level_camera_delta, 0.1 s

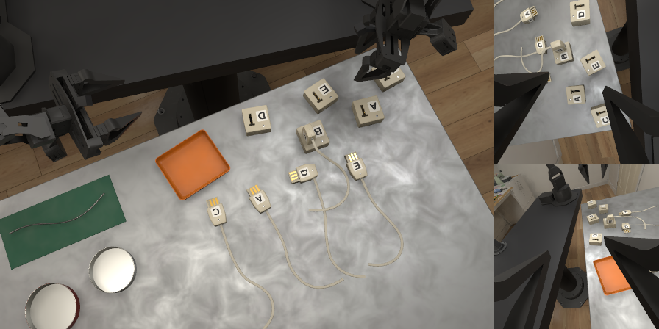R -226 838 347, 78 46 43, 49 -1 -87, 66. L 189 908 444, -36 91 -21, 12 27 96, 66. Camera 1096, -2 96 27, 100 2 0

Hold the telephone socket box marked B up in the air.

R500500500 L483516495491517480500
